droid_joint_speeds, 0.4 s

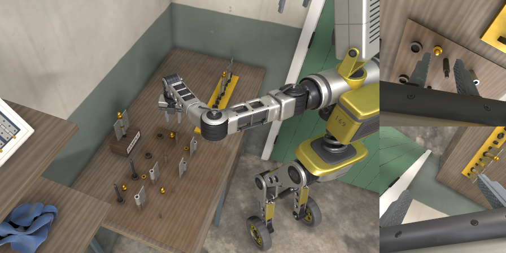R joints 151 -1 -127 60 -22 101 -134, 403 -5 477, 0 0 -100, 0 100 0, 110. L joints 76 93 -84 90 -89 82 -35, 337 556 114, 0 0 -100, -53 -85 0, 40. Torso joints 425. Base. Camera -488 846 1082, 59 -26 -76, -40 -92 0

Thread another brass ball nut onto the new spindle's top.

[0.00, 0.00, 0.00, 0.01, 0.00, 0.00, 0.00, 0.00, -0.18, -0.02, -0.15, -0.14, 0.06, -0.34, -0.11, 0.64, 0.000, 0.000, 0.000, 0.000]
